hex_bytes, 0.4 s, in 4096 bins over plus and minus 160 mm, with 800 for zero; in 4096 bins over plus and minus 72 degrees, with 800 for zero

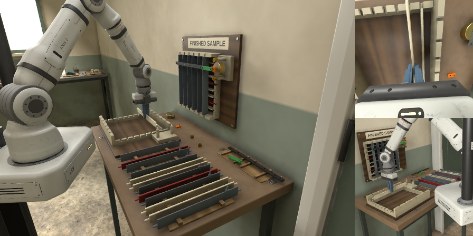R -170 366 1044, 0 100 0, 88 0 47, 4. Base. Camera 423, -1 34 94, 100 3 0

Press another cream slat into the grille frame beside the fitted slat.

809806886800800800FF0800800800
